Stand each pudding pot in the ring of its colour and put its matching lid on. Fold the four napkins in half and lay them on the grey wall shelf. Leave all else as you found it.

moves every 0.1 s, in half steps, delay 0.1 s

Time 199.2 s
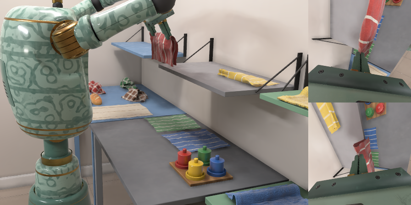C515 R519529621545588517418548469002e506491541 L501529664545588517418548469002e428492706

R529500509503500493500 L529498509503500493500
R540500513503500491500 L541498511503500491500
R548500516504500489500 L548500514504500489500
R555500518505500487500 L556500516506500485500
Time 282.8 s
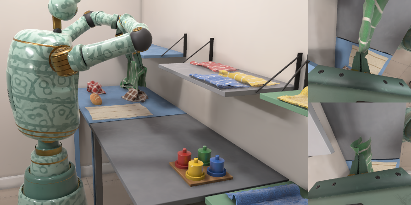C515 R486568678530595511411532468002e487528603 L470568719530595511411532467002e409515769

R500460500e490460499 L500460500e494460494
R498456499e488456498 L498456499e492458493
R498460499e490460499 L498460499e493462495
R500462500e492462499 L500462500e495464496
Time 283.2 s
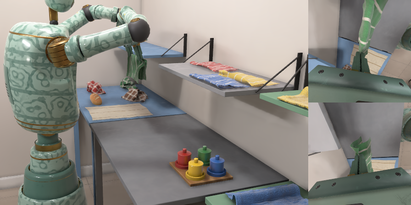C515 R486559678530595511411532468002e485520602 L470559719530595511411532467002e407507768

R499456502499500502500e490456499 L502456501e494460494
R500460500e492460499 L500460500e496464494
R500462500e492464497 L498462499e495464496
R500464500e492464497 L500464500499500502500e497464497
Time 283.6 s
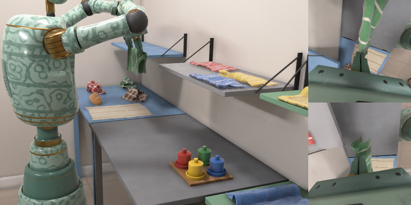C515 R486551678529595510411531468002e483511602 L470551720530595511411532467002e406499767

R500466500e494464498 L500466500e497464497
R500474500e494470498 L500474500e499472497
R500484500e496482499 L500484500e498484499
Le500494500
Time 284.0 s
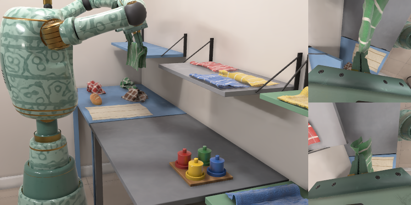C515 R486545678529595511411531468002e482504602 L470545720529595511411531467002e406491766

hold
hold
hold
R498496499
hold
